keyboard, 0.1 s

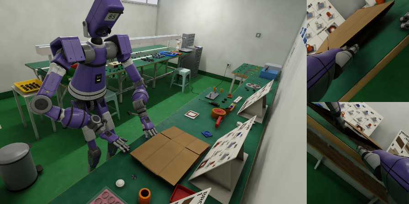R -159 765 799, 30 94 -17, 82 -35 -46, 28, tips 55 104 74, 27 140 101, 4 153 102, -18 145 97. L 16 740 910, 5 100 -5, -64 7 76, 31, tips 55 -103 75, 26 -143 96, 4 -155 100, -18 -145 97. Base. Camera 1522, 4 46 89, 100 -8 0

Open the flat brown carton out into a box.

R> d1 s1 x1 L> x2 ring 0 -1 0
